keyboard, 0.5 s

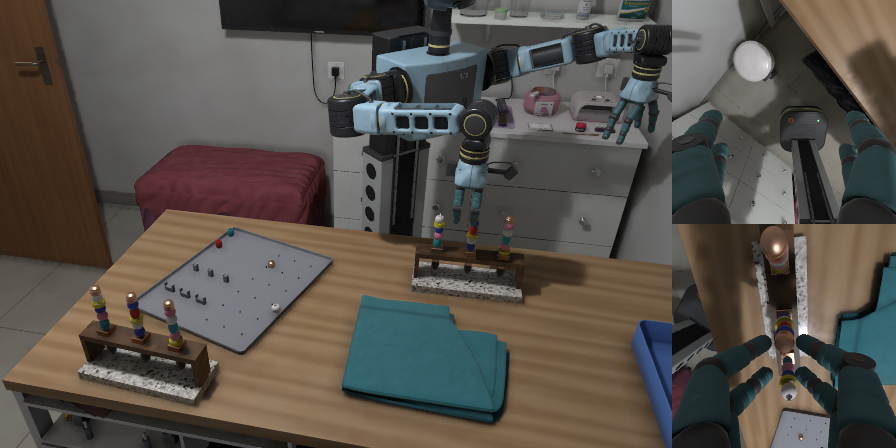R 284 616 1055, 0 100 1, -27 1 -96, 22, tips 18 -19 131, 19 19 131, -19 19 131, -19 -19 131. L 727 518 1293, 0 100 0, -84 0 -55, 112, tips 19 66 131, 19 -66 131, -19 -66 131, -19 66 131. Base. Camera 1657, 0 52 86, 100 0 0

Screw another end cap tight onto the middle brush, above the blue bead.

R> a1 s5 q15
